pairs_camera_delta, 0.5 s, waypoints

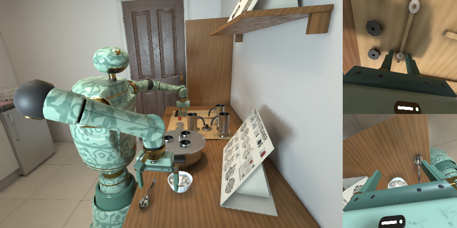R -43 238 617, 6 94 34, -98 0 20, 110. L 106 4 1600, 6 94 32, 99 -2 -11, 34. Base. Camera 1388, -6 -94 -33

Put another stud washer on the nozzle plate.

R: position x=+0 y=+0 z=+0 | L: position x=+1 y=+0 z=+1 rotation rx=+0.0 ry=+0.1 rz=+0.1 grip=-34 | base forward=+0 left=+0 turn_left=+0.0
